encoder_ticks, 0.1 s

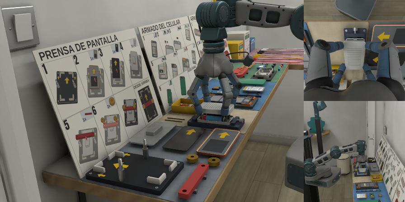R joints 105 -133 57 33 -66 90 26, 410 126 61, 0 0 -100, 37 93 0, 84, tips 0 -51 157, 51 0 157, 0 51 157, -52 0 157. Torso joints 516. Camera -219 836 379, 76 -58 -30, -62 -78 -8
3241,536,2701,2420,1293,3074,2343,84,0,-51,157,51,0,157,0,51,157,-52,0,157,516

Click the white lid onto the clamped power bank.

3247,530,2708,2413,1289,3072,2347,69,0,-32,152,20,0,148,0,20,148,-20,0,149,516
